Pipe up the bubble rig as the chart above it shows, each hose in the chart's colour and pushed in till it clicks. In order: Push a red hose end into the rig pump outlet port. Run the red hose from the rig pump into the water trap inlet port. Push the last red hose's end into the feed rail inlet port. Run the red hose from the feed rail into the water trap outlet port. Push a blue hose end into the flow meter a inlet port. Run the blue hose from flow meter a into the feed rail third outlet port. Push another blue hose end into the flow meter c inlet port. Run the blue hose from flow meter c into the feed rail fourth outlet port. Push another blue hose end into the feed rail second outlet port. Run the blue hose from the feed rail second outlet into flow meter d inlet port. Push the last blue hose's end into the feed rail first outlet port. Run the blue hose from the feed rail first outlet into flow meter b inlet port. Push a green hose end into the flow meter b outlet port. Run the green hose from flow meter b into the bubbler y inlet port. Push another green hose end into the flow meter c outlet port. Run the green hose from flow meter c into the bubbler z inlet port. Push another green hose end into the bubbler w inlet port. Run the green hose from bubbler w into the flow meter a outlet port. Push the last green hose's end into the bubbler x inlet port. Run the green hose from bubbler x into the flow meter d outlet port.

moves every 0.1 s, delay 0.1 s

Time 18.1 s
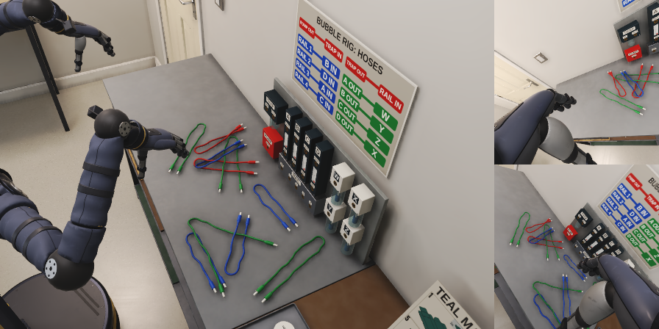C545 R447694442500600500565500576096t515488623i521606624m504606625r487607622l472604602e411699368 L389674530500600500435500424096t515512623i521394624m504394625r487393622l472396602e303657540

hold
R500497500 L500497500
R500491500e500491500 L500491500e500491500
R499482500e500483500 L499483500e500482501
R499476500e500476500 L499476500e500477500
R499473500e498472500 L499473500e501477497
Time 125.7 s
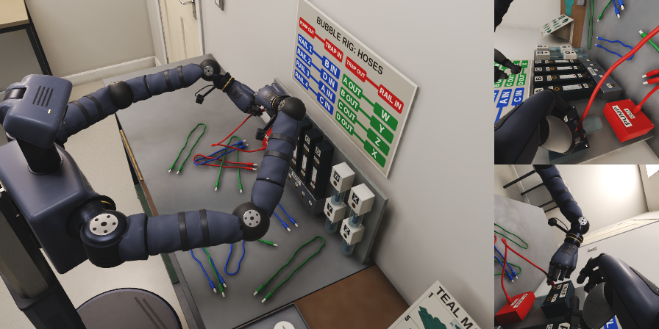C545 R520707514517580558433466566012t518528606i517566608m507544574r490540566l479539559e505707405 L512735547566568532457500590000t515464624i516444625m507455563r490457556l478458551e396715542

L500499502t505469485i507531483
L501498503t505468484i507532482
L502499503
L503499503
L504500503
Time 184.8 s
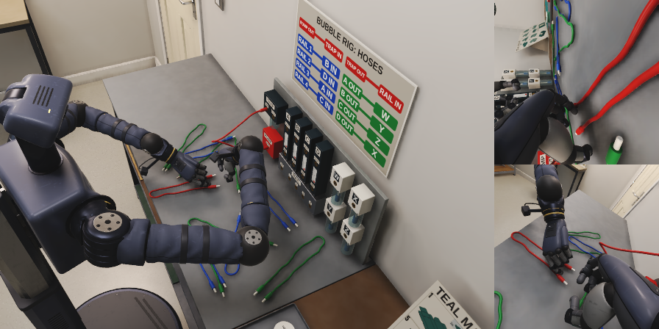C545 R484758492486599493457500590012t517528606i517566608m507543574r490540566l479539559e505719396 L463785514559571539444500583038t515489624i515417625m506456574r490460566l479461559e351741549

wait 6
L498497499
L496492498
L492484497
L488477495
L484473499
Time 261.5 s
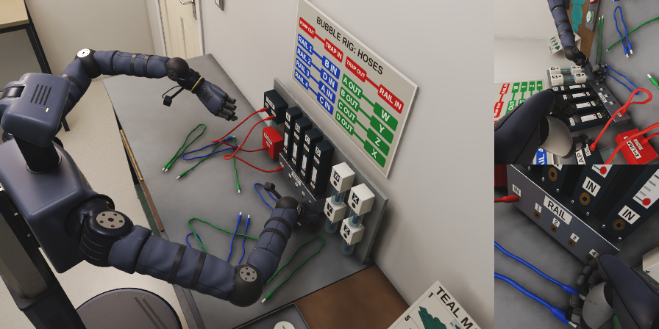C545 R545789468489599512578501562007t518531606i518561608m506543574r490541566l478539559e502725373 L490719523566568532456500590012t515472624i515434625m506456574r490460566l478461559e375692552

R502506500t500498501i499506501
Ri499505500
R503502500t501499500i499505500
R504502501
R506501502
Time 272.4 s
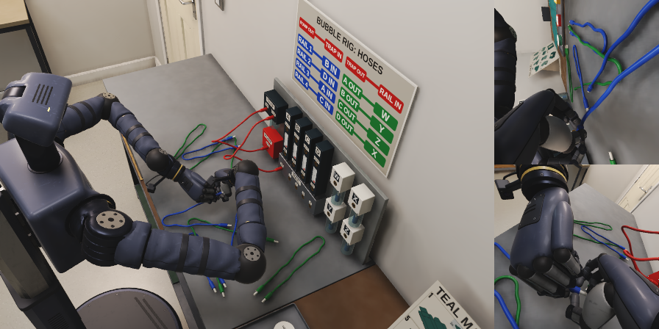C545 R481775485486599493457500590006t518531607i518559607m506545563r490543556l478542551e503727388 L476772482571562534456500590000t516464624i516442625m507455563r490457556l478458551e380731547

Rt499499499m500499508r500499505l500498506
Rm500500506
Rt500501500m500501504r500500502l500500503
Rr500500502l501500502
R500499500m500500501r500500502
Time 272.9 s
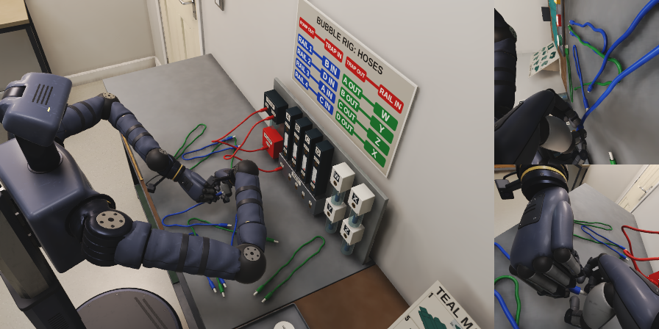C545 R481776485486599493457500590012t517528606i518566607m506543573r490541562l478539558e503727388 L476772482571562534456500590000t516464624i516442625m507455563r490457556l478458551e380731547

R502493501m500500501r500500502
R504486501l500500501
R506477501r500499501
R508471498
R510470492r500499501e503484493
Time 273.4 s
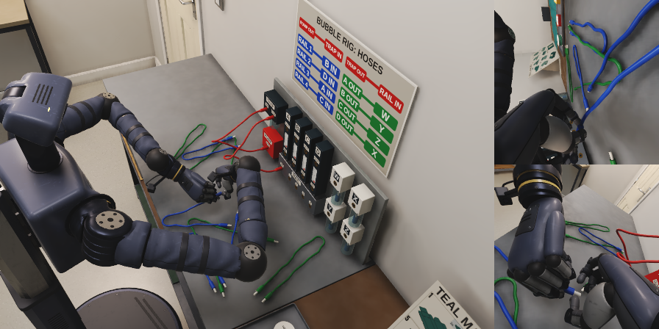C545 R482770485486599493457500590012t517528606i517566607m506543574r490541565l478539559e504725389 L476772482571562534456500590000t516464624i516442625m507455563r490457556l478458551e380731547

R509475486 L500501501
R507482486 L499505503500499500500
R505489490 L497510507
R502495495 L496516514500498501500
L494519520499497501500
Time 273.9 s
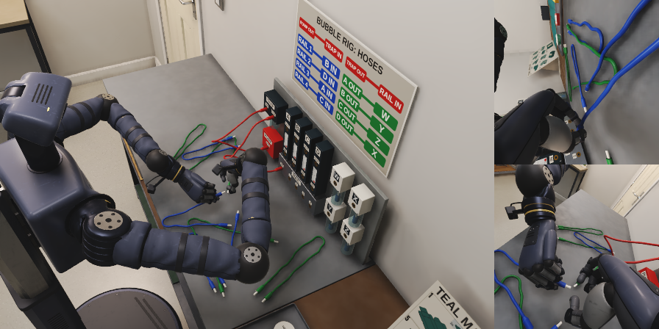C545 R486758480486599493457500590012t517528606i517566607m506543574r490540566l478539560e505719384 L476774483570562535455500590000t516464624i516442625m507455563r490457556l478458551e379732547

L492515525499496501500
R500500500 L491507530499495502500e481494509
L490502532499494502500e481488511
L490500532499494502500e480488510
L490499532499495502500
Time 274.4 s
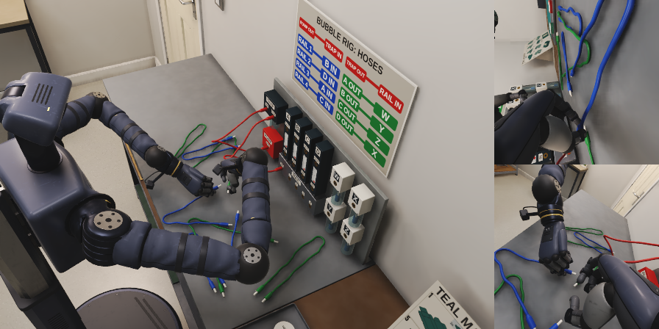C545 R487758479486599493457500590012t517528606i517566607m506543574r490540566l478539560e505719384 L471781497566564539448500586000t516464624i516442625m507455563r490457556l478458551e369731550

L490499532499495502500
L491500531499495502500
L492500528499495502500
L494500521499496501500
L496500513499498501500
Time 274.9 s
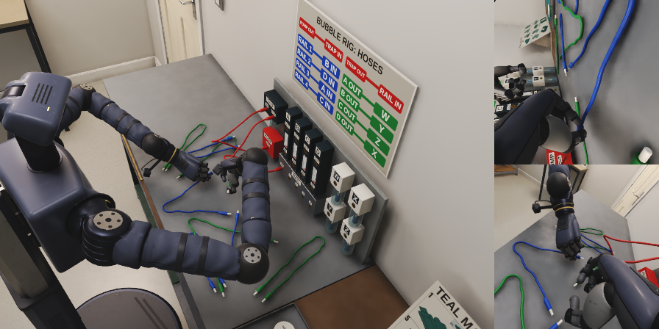C545 R487758479486599493457500590012t517528606i517566607m506543574r490540566l478539560e505719384 L466781514559567544440500580000t516464624i516442625m507455563r490457556l478458551e359726554

L498499507
hold
hold
hold
R500505505500501500500i500499500
R501511510500503500500
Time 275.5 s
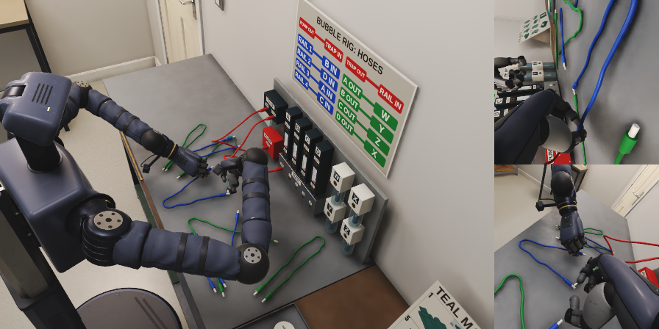C545 R487758479486599493457500590012t517528606i517566607m506543574r490540566l478539560e505719384 L465780517558568544439500579000t516464624i516442625m507455563r490457556l478458551e357724555

R502519516500505500500
R503523520500506500500
R503527524500507500500 Lt500488496i502513495
R502529525500508499500
R502526523501507499500
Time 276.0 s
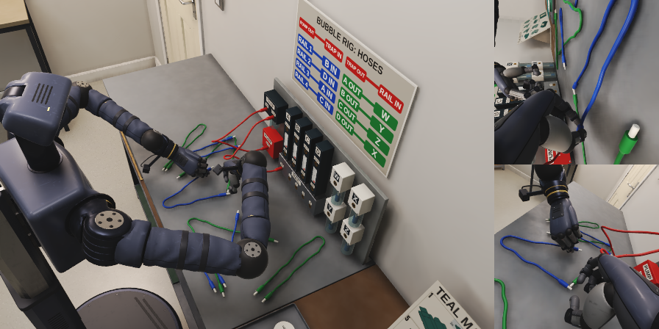C545 R488768488485599494465500594012t517528606i518566607m506543574r490540566l478539560e504724390 L465780517558568544439500579000t516464624i516442625m507455563r490457556l478458551e357724555

R502521519501506500500
R502514513500505500500
R501509507
R500504503
R500502501
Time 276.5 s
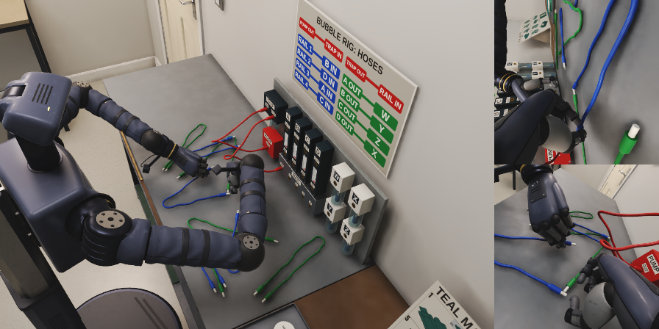C545 R488779497485599495474501597012t517528606i518566607m506543574r490540566l478539560e502729398 L465780517558568544439500579000t516464624i516442625m507455563r490457556l478458551e357724555

hold
hold
R496504499t500501500
R492509498500501500500t500504499i500497499m500500499r500500499l501500499
R489515497t500502500i500499500m500500501r500501500l501500500
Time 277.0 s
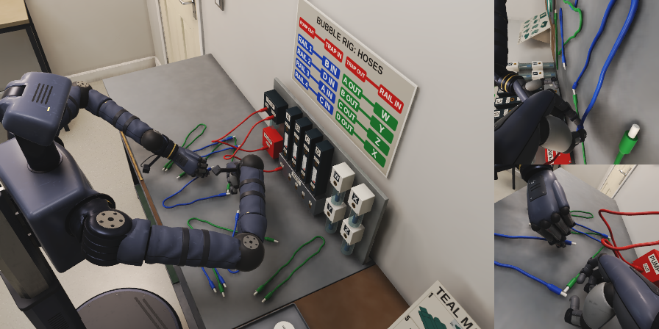C545 R488779498485599495474500597012t517528606i518566607m506543574r490540566l478539560e502729398 L465780517558568544439500579000t516464624i516442625m507455563r490457556l478458551e357724555

R488519497t501504499i501496499m500500499r500500499l500500499
R491520498t500498501i500500501m500500501r500500501l500500501
R496517499t500499501
R499512499
R500506499
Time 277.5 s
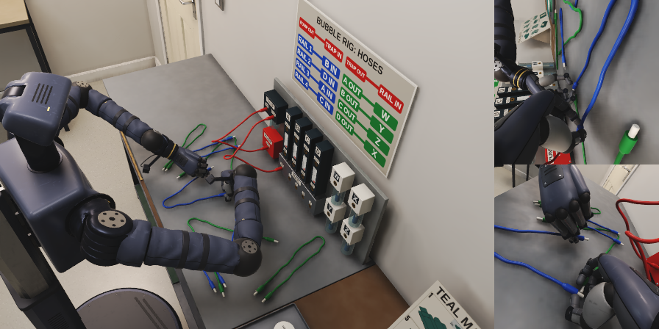C545 R483789496485599495475501597009t518530606i518564608m506543574r490540566l479539560e501733397 L465780517558568544439500579000t516464624i516442625m507455563r490457556l478458551e357724555

R500502500
hold
hold
Rt500505500i500495500
hold
Ri501495500
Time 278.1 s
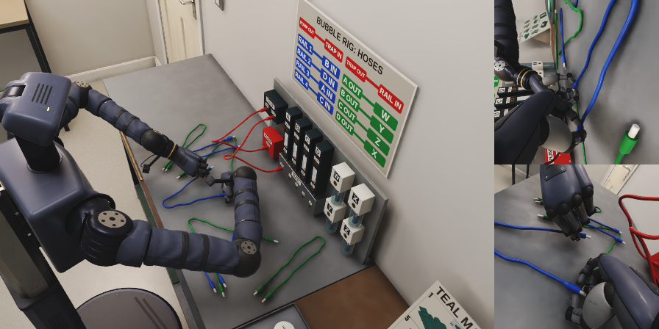C545 R483790496485599496475500597007t518531606i518563608m506543575r490540566l479539560e501734397 L465780517558568544439500579000t516464624i516442625m507455563r490457556l478458551e357724555

Ri501495500
Rt500497500i500499500
Rt500499499i500499499m500500499r500500499l500500499
Rt500503498i500497498m500500497r500500497l500500497
Rt501505498i501496498l501500497 L500500500
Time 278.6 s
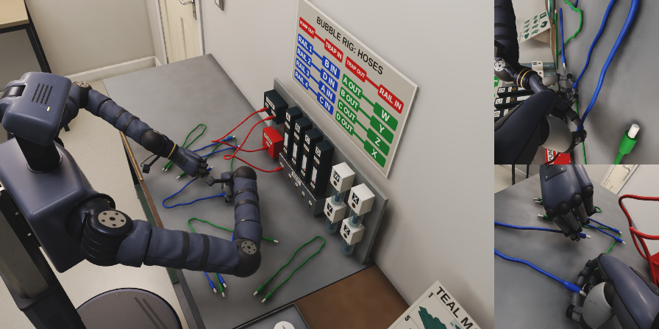C545 R483790496485599496475500597003t518533606i519558607m506543574r490540566l478539560e501734397 L465780517558568544439500579000t516464624i516442625m507455563r490457556l478458551e357724555

Rm500500497r500500497l501501497
Rt501505498i501495498m500500497r500500497l501501497
Rt500505498m500500497r500500497
Rm500500497r500500497l500500498
Rm500500497r500501497l500500498
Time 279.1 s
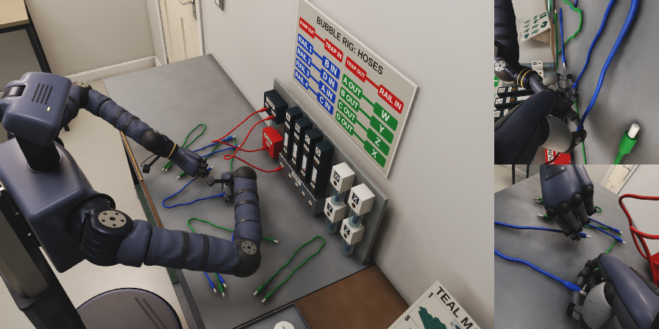C545 R483790496485599496475500597000t518535605i519557607m507544569r490540561l479540555e501734397 L465780517558568544439500579000t516464624i516442625m507455563r490457556l478458551e357724555

Rm500500497l500500498 Lt502488496
R500496500
R500490500i501495498m500500497r500501498l500501498
R500485500
R500482500
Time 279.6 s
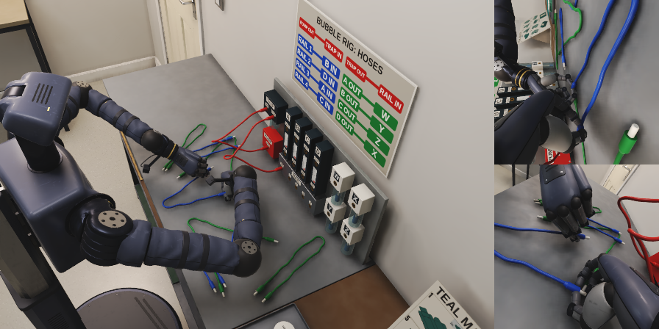C545 R483788496485599495475501597000t518535606i519557607m507544565r490541558l478541552e501733397 L465781517558568544439500579000t516464624i516443625m507455563r490457556l478458551e357724555

R500485500i501494498m500501499r500501499l500501499
R500492500
hold
hold
hold
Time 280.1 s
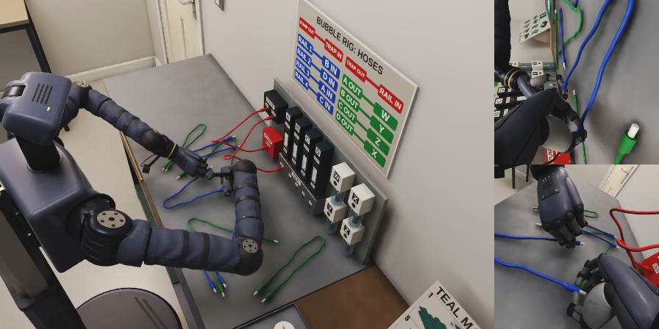C545 R483783496485599495475501597001t518535606i519556608m507545563r490542556l478542551e502731396 L465781517558568544439500579000t517464624i516443625m507455563r490457556l478458551e357724555

R505498496t501509496i501491495l501499501 L501494497
R510495492499501499500t502514493i502487491 L503488493500501500500
R517491486497502499500t502515492i502486491 L506479488500503500500
R523488482496503499500t502516492l500501500 L508473484500504500500
R528486479495503499500t502515492r499501500 L512469482500504500500t500488496
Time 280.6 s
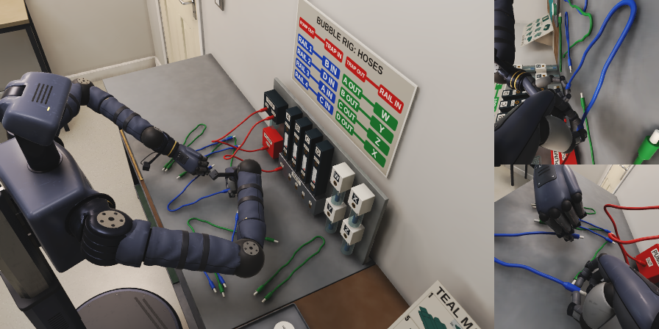C545 R489780492486599493477503597000t518536606i519556607m507545563r490542556l479541551e502730394 L466774514559568543441500581000t517464624i516443625m507455563r490457556l478458551e359721555

R530486477494503499500 L517468483500504500500
R531485477494503499500 L524470485500505500500
R531485477494503499500 L531475488500505500500
R531485477494503499500 L536482492500505500500
R531484477494503499500 L539488496500504500500
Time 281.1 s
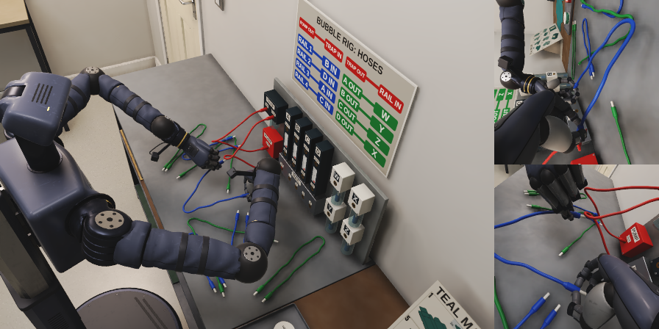C545 R505772480487598484483514598000t518536606i519556608m507545563r490543556l478542551e504724387 L479759506563568538448500586000t516464624i516443625m507455563r490457556l478458551e372709554

R531485477494503499500 L541494500500504500500
R530485477495503500500 L542498502500504500500t500486496i503514495
R527487479495503500500 L542499503500503500500t500483494i503517493
R524488482495503499500 L542499504500503500500t500480493i503519492
R517491487 L542499506500502499500t501478491i504522490e529499479
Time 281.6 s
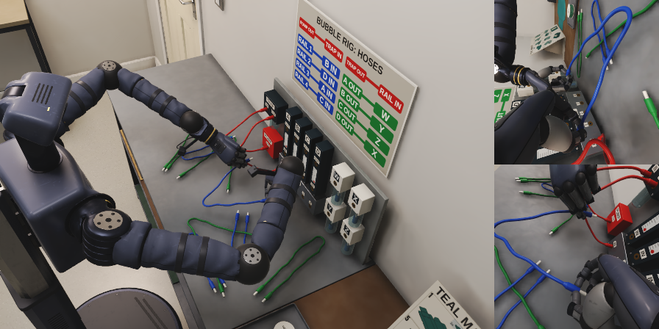C545 R522764467487596475489524596000t518536606i519556608m507545563r490543556l478542551e505718383 L504757506565569533455500589000t516464624i516443625m507455563r490457556l478458551e395695543

R511494492498501500500e502494499 L541500509500502499500t502476490i505524489e523526485
R505497497498500500500 L535503511t502473488i505527487
R502498500 L529502512
L520503509
L514501506
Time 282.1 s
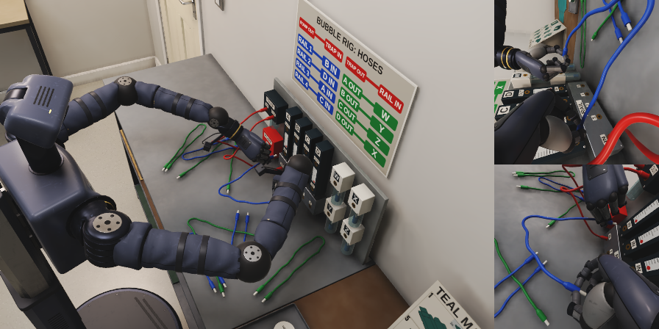C545 R526762465487595473490526596000t518536606i519556608m507545563r490543556l478542551e505716383 L521758511565569532456500590000t516463624i517443625m507455563r490457556l478458551e404707536

L507500503
hold
hold
hold
L502500501
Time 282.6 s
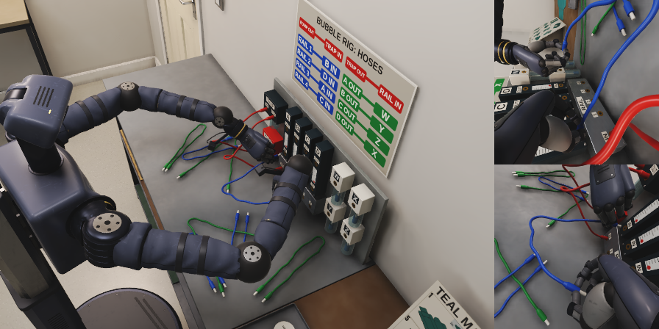C545 R525762464487595473490526596000t518536606i519556608m507545563r490543556l478542551e505716383 L523758513566568532457500590000t516463624i517443625m507455563r490457556l478458551e406711534

L505501501
L506502502
L505501503
L504500502
L503499501t503474488
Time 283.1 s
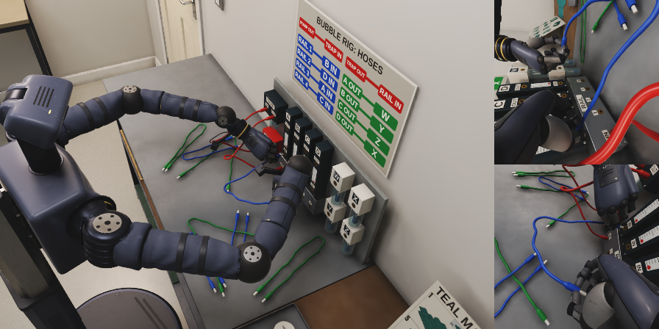C545 R526762464487595473490526596000t518536606i519556608m507545563r490543556l478542551e505716383 L526759514566568532457500590000t516463624i517443625m507455563r490457556l478458551e408713532

L503499501
L503499502
L502500501
L502500501
L501500501
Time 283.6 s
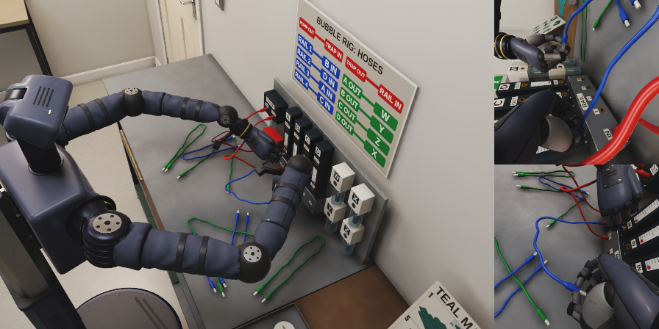C545 R525762464487595473490526596000t518536606i519556608m507545563r490543556l478542551e505716383 L527758514566568532457500590000t516463624i517443625m507455563r490457556l478458551e409713530

hold
hold
L501498501t504470486i505531483
L501497502t505469485i506532482
L502497503
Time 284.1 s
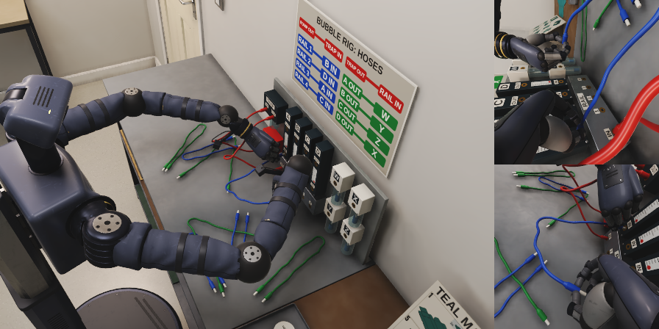C545 R525762464487595473490526596000t518536606i519556608m507545563r490543556l478542551e505716383 L527758514566568532457500590000t516463624i517443625m507455563r490457556l478458551e409714530

Rt503515493i503485491r500500499 L503499504t504468484
L504500505
L505500505
L506500506
L506500507
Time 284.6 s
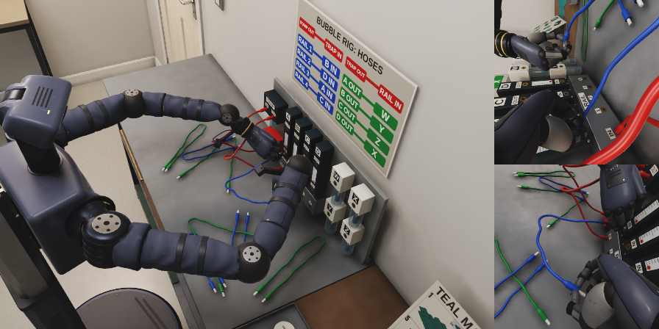C545 R525762464487595473490526596000t519536606i519556608m507545563r490543556l478542551e505716383 L528757514566569531457500590000t518463624i516443625m507455563r490457556l478458551e410714529

hold
hold
hold
hold
L501500503t501470486i506528485
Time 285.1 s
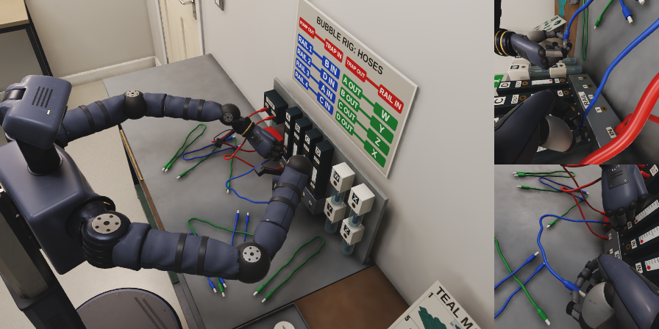C545 R525762464487595473490526596000t520536606i519556608m507545563r490543556l478542551e505716383 L529757515566569531457500590000t518463624i516444625m507455563r490457556l478458551e411715528

L499500502t500486495i502514495
L499500501t501500500i500499500
L499500501t501502500i500498500
Lt501502500i500497500
L499499501t500503500i499497500
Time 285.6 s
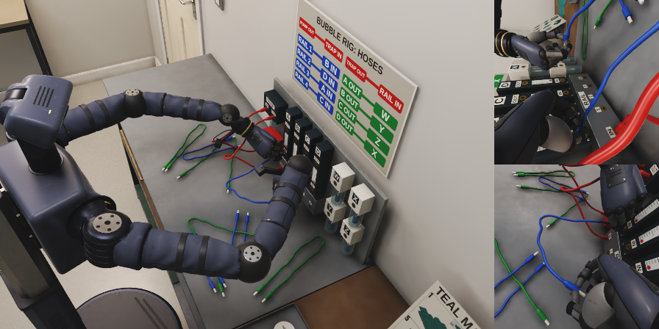C545 R526762464487595473490526596000t520536606i519556608m507545563r490543556l478542551e505716383 L528757515566568532457500590003t518466625i516441625m507455563r490457556l478458551e410714529

L497496499t499506500i499495500m500500502r500501502l500501501
L495493498t498505500i499495500m500501507r500502506l501502505
L495491497t498503500i500498500m500501505r500501505l500501504e496489505
Rt500514492i503485489 L495492497t498501500m500501507l501502504
L497495498r500500502l501502503
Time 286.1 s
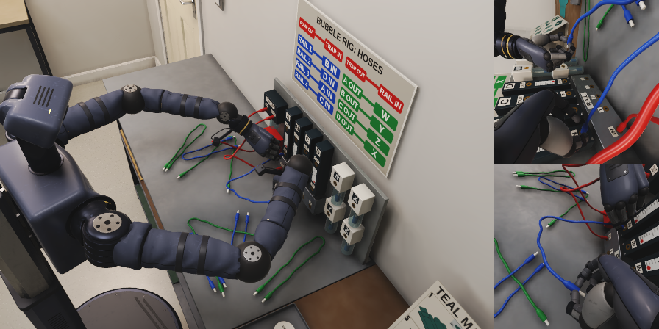C545 R525762465487595473490526596000t520536606i519556608m507545563r490543556l478542551e505716383 L527754514566568532457500590011t516471625i515435625m507456568r490459561l478460555e409711531

Lt499500500m499500505r500500502l501501503
Lr500500502
Lr500500502
Lt500499500i500499500m500500501r500501503l500499502
L500502500t500493499i500505499m501500500r500501502l500499501
L500505500t500499500i500502500l500500501
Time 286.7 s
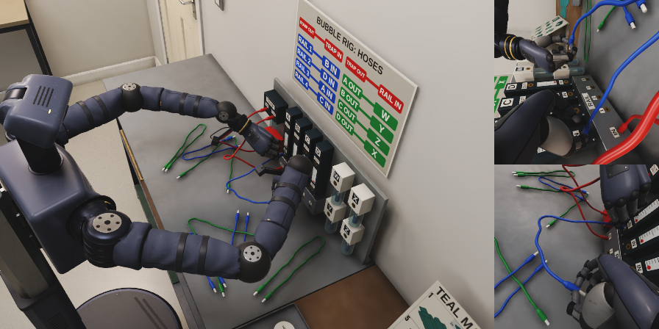C545 R525762464487595473490526596000t519536606i520556608m507545563r490543556l478542551e505716383 L526754514566568532457500590010t515471625i515435625m506457574r490459565l479461559e408710532

L501509500t501492498i501507498m500500499r500500499l500500499
L501511500t500502500i500499500m499500500r500500501l501500500
L500509500i499498501r500500501
L500504500m500500501
L500501500
